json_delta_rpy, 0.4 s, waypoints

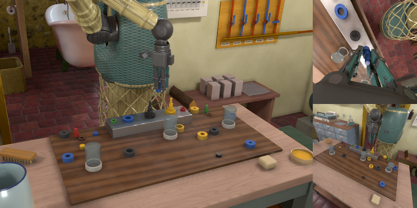R 606 -54 191, 0 2 -100, -77 63 1, 22. Camera 1878 -522 731, -85 30 -42, 32 95 3

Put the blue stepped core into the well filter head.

{"arm": {"position": {"x": 31.0, "y": -111.6, "z": -17.5}, "rotation": {"roll": -0.6, "pitch": 0.3, "yaw": -27.6}, "grip": 0.09}}
